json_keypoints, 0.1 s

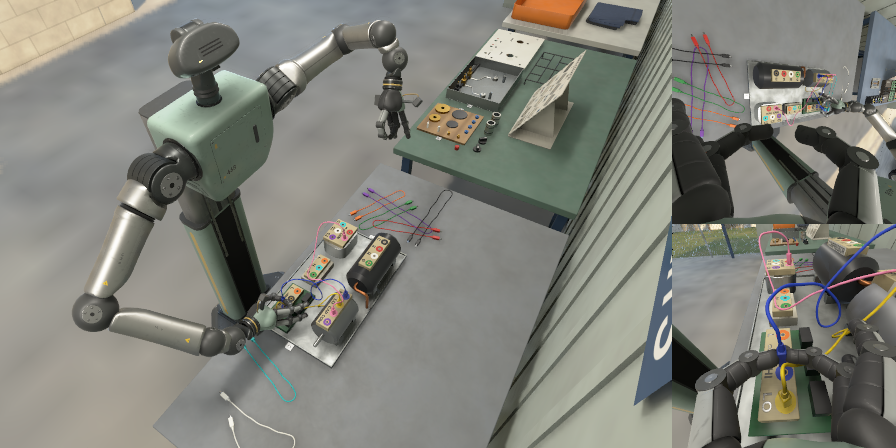R 339 -151 72, 2 94 -35, 100 -1 3, 4, tips 0 -14 128, 23 78 145, 0 8 130, -23 78 145. L 424 329 414, 23 -52 -83, -7 -85 52, 22, tips 0 21 129, 23 -103 129, 0 -19 130, -23 -100 132. Base. Camera 905 -640 1247, -38 54 -75, 84 55 -4
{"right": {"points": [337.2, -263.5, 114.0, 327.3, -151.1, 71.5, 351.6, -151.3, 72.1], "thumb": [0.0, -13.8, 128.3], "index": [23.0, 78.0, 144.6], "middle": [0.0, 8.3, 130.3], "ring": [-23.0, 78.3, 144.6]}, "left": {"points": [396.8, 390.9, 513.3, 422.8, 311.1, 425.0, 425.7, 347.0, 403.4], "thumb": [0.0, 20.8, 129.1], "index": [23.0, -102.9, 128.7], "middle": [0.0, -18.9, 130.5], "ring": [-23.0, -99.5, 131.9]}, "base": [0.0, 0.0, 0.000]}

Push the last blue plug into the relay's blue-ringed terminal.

{"right": {"points": [337.7, -265.3, 103.6, 330.0, -152.2, 63.1, 350.0, -152.4, 63.6], "thumb": [0.0, -3.2, 122.2], "index": [23.0, 78.1, 144.5], "middle": [0.0, -8.9, 119.3], "ring": [-23.0, 78.4, 144.5]}, "left": {"points": [396.8, 391.0, 513.2, 422.8, 311.0, 425.1, 425.7, 347.2, 403.2], "thumb": [0.0, 20.9, 129.1], "index": [23.0, -102.4, 129.0], "middle": [0.0, -18.5, 130.6], "ring": [-23.0, -103.2, 128.3]}, "base": [0.0, 0.1, 0.000]}
